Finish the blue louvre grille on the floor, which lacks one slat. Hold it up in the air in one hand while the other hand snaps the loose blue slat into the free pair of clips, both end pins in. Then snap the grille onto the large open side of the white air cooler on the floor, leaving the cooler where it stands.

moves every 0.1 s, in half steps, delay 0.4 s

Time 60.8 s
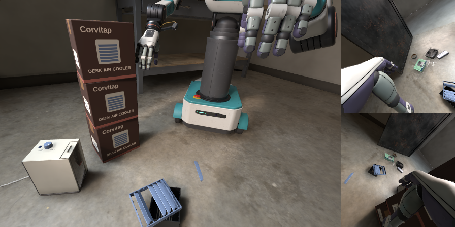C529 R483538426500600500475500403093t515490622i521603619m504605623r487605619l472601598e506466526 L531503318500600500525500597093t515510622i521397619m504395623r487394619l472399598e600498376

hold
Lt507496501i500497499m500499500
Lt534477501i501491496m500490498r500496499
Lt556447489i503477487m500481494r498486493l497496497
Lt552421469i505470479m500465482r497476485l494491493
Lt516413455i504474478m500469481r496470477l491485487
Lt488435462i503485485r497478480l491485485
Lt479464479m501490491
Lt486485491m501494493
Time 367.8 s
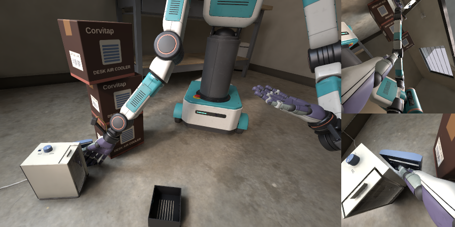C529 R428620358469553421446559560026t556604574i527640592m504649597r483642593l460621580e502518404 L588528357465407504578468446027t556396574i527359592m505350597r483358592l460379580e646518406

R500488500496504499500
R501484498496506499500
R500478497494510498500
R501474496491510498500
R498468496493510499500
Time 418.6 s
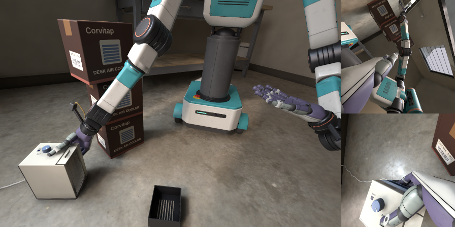C529 R406609360442540429476575562093t520490622i521598621m506602622r491605618l472599600e487509394 L588527357465406505578468446027t556396574i527359592m505350597r483358592l460379580e646518406

Rm496486501r493476504
Rr493476504
Rm496485501r494475504
Rm497485501r494474504
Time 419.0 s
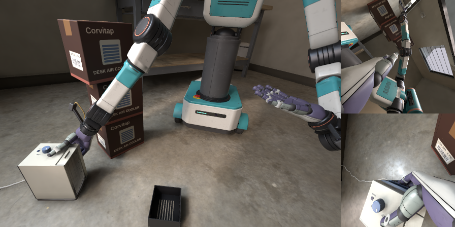C529 R406609360443541429476575562093t519490622i521598621m504602622r490604618l472598600e487508393 L588527357465406505578468446027t556396574i527359592m505350597r483358592l460379580e646518406

Rt479538494m497485501r494473503l500499500
Rm497485501r494473503
Rm497484501r494472503
Rr495472503
Rm498484501r495471503l500501499
Rt479539494
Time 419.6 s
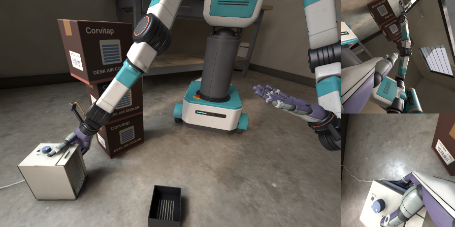C529 R406608360443541429476574563093t519489622i521598621m503601622r488603619l472596601e487508393 L588527357465406505578468446027t556396574i527359592m505350597r483358592l460379580e646518406

Rt480539494m499484501r495470502
hold
Rr496469502
hold
Rt480540494r496469502
Rm499484501r496468502
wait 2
Rm499484500r496467501
Rt481541494
Rm500484500r496466501
hold
Rr496466501
hold
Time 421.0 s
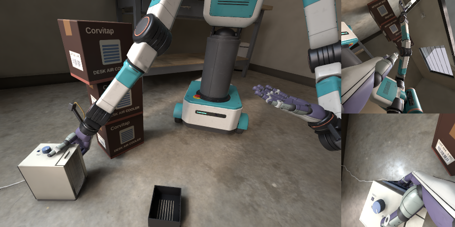C529 R406609360443541429476574563093t519489622i521598621m503599623r488601619l472597601e487508393 L588527357465406505578468446027t556396574i527359592m505350597r483358592l460379580e646518406

hold
R522524484t481542494r496465501
R520526486
R519528485m499485500
R520528483492500493500
R520526483491500492500m499487501
R520524480491500492500t481545495
R518522479491502492500m499489501
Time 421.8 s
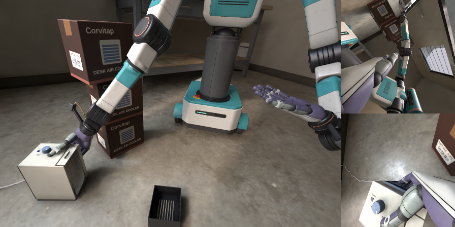C529 R406609360443541429476574562093t519488622i521598621m504598623r488600619l472597601e487508394 L588527357465406505578468446027t556396574i527359592m505350597r483358592l460379580e646518406

R518520479489502491500m499490500
R518520479r495468501
R516522479488500492500t482546494m499491500
R516522479488500492500m499492500r495469501
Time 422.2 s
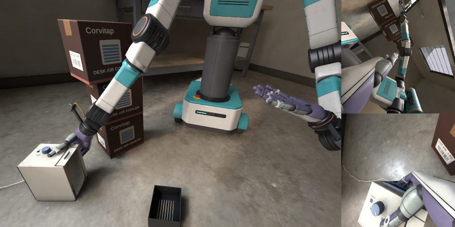C529 R406609360443541429477575562093t519486621i521598621m504596623r488599619l472597601e486508394 L588527357465406505578468446027t556396574i527359592m505350597r483358592l460379580e646518406

R516522479488502492500
Rm498493501
R514520481490500494500m498494501
R513520482488502492500t485547495
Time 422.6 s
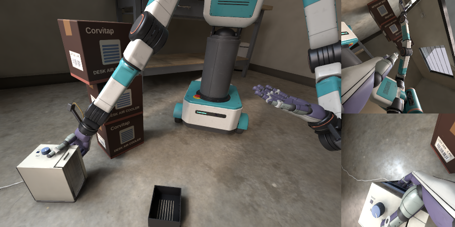C529 R406609359444541428480577560093t516486621i521598621m504596623r488598619l472597601e484507393 L588527357465406505578468446027t556396574i527359592m505350597r483358592l460379580e646518406

R513520482488502492500m498495501r494470502
R514520481488502492500t487546495
R514520478487502494500t488546495m498496501
Rt490546495
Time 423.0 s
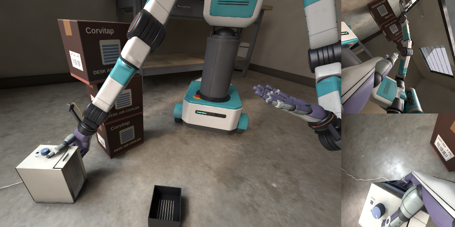C529 R406609359444541428482579559093t514486621i521598621m504596623r488599619l472597601e482505392 L588527357465406505578468446027t556396574i527359592m505350597r483358592l460379580e646518406

Rm498496500
R513520482t491546495m498497500
Rt492546495
Rm497498500r493469501
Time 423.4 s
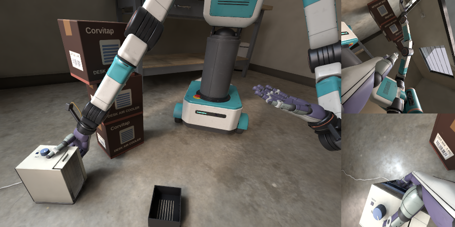C529 R406609358444541428484580558093t512487622i521598621m504597623r488599620l472597601e481504392 L588527357465406505578468446027t556396574i527359592m505350597r483358592l460379580e646518406

Rt493546495
Rm497498500
Rt494546496m498499501
Rt494546496
Rt495546496r493470501
Rm499499500
R512518484t495546496
R511518488494502498500t495546496m499500500
R511518491496500499500
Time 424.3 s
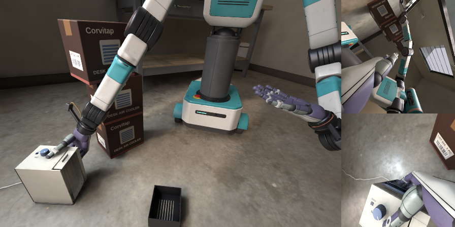C529 R406609358445541428484580558093t513487622i521598621m503598623r488599620l472597601e481504392 L588527357465406505578468446027t556396574i527359592m505350597r483358592l460379580e646518406

R510518495497500500500
R510518498500500500500m501500500
R510518501502502501500t494546496r496472501
R509518502504502501500
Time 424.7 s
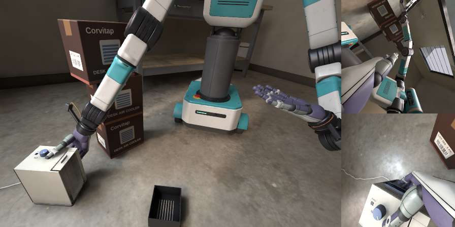C529 R406609357445541428484580558093t514488622i521598621m503598623r487598620l472597601e481504392 L588527357465406505578468446027t556396574i527359592m505350597r483358592l460379580e646518406

R508518507504500501500m501501500r497473501
R508518509506500500500r498474501
R506518511507502501500r499475501
R506518511509502502500r500476501
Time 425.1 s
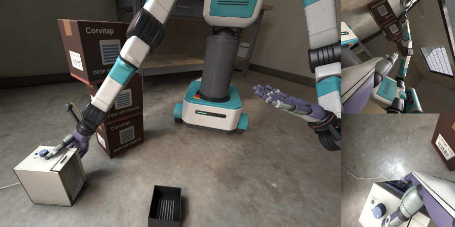C529 R406609357445542428480577560093t516488622i521598621m503598623r484598620l471597601e483505392 L588527357465406505578468446027t556396574i527359592m505350597r483358592l460379580e646518406

R507518514510502501500t491546495r501478501
R505518515508502499500t489546495
R504518517508502499500r502481500
Rt487546495r503482500
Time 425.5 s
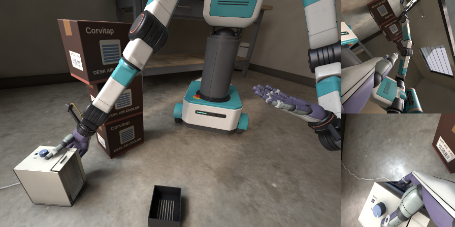C529 R406609357444543429477574563093t518488622i521598621m504599623r481595620l470597601e485507393 L588527357465407505578468446027t556396574i527359592m505350597r483358592l460379580e646518406

Rr503484501
Rt486546495r503486501
Rt485546495r503488501
Rr503488501
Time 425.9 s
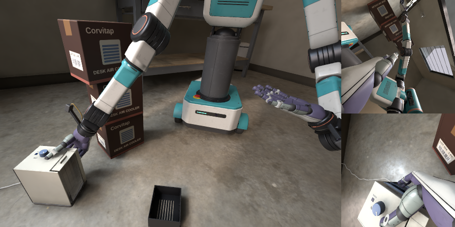C529 R406608357444544430475572565093t521489622i521598621m504599623r481593621l470597601e486507393 L588527357465407505578468446027t556396574i527359592m505350597r483358592l460379580e646518406

R501518517507502501500t484546495r503490501
Rt483546494r503491501
Rr503492501
Rt482546494r503493501
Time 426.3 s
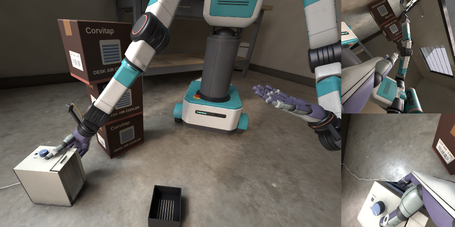C529 R406608357444544430476572565093t521489622i521598621m504599623r483593621l470597601e486507393 L588527357465406505578468446027t556396574i527359592m505350597r483358592l460379580e646518406

Rt482546494r503494500
R501520520r504495500
Rt481546494r504496500
hold
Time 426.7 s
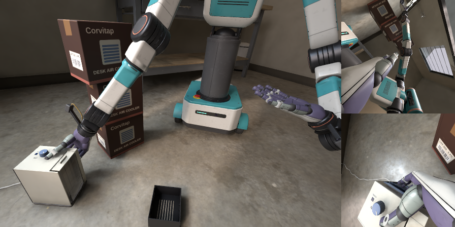C529 R406608357444544430476572564093t521490622i521598621m504599623r485594621l471597601e486507393 L588527357465406505578468446027t556396574i527359592m505350597r483358592l460379580e646518406

Rt481546493r501498501
Rt481546493r500499500
Rt480546493r500499500
Rr499500500
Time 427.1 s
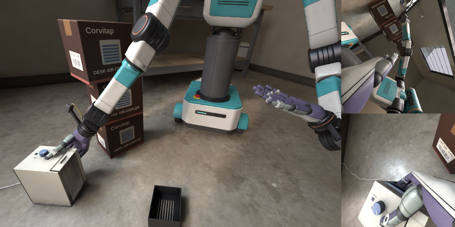C529 R406608357444543429475573564093t520490622i521598621m504599623r489594620l472597601e486508393 L588527357465406505578468446027t556396574i527359592m505350597r483358592l460379580e646518406

Rr500501500
Rt480546493r499501500
Rr499501500
Rr499502500
hold
Rr500502500
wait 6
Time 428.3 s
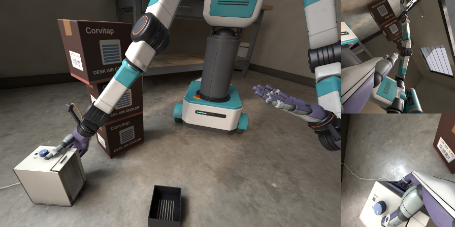C529 R406608357444542429475574563093t518491622i521598621m504599623r488599620l472597601e486508393 L588527357465406505578468446027t556396574i527359592m505350597r483358592l460379580e646518406

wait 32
Rt482545493
hold
hold
hold
hold
hold
hold
hold
hold
hold
hold
hold
hold
hold
hold
Rt481544493
hold
hold
hold
hold
hold
hold
hold
Rt481543494
hold
hold
hold
hold
hold
hold
hold
hold
hold
hold
hold
hold
hold
hold
hold
Rt481543494
hold
hold
hold
hold
hold
hold
hold
Rt481542494
hold
hold
hold
hold
hold
R506520521517500499500
R506518521521500500500
R507514519523500501500
R508512518523500501500
R505510515524500500500
R504508514524500500500
R501504514521502497500t480537494
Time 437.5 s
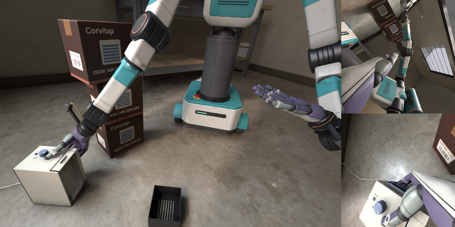C529 R406608357444544430475572565092t518492622i521598621m504599623r488599620l472597601e486506392 L588527357465406505578468446027t556396574i527359592m505350597r483358592l460379580e646518406

R499502513520504496500t481535494
R497498513518504495500t482533495
R498498511517504493500t485531495
R504492511510504501500t487528496
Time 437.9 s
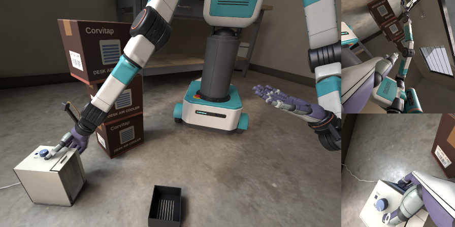C529 R406606357444550434474565571087t518497623i521598621m504599623r488599620l472597601e486503388 L588527357465406505578468446027t556396574i527359592m505350597r483358592l460379580e646518406

R511486512504504511500t491528496i500498501m500498500r500498500l500499501
R511478509497504516500t493519498i500501500m500501500r500501500l500501499
R509470505494504516500t495508500i500504499m500505500r500505500l500504498
R504464498t498495502i500506498m500507500r500504500l500505497
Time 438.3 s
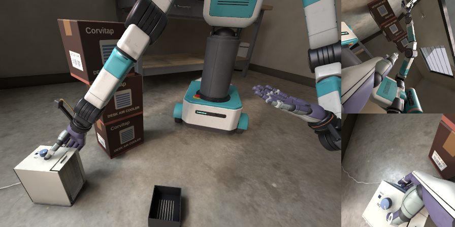C529 R405603357445557439479561576082t510502622i521598621m504599623r488599620l472597601e483497383 L588527357465407505578468446027t556396574i527359592m505350597r483358592l460379580e646518406

R502462491t508477503r500503500
R499470492502500501500t512473500r500503500
R499478492t512478499
R501486493
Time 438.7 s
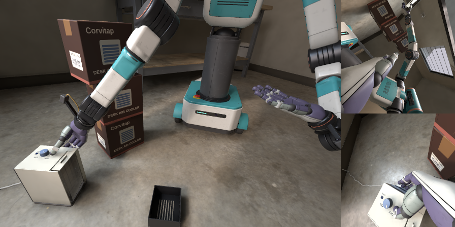C529 R406597358438550439476562575063t502522621i521599620m504600623r488601620l471598600e493497379 L588527357465407504578468446027t556396574i527359592m505350597r483358592l460379580e646518406

R501492496
hold
R500500500
Rt500499500
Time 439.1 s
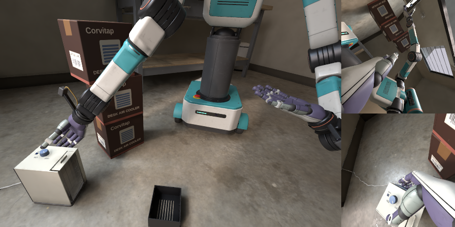C529 R406590356437549439475561575093t512495623i521603619m504605623r488606620l471602598e496492375 L588527356465407504578468446027t556396574i527359592m505350597r483358592l460379580e646518406

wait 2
R500502497
R500504494
R500506497
R500506497
R500506497
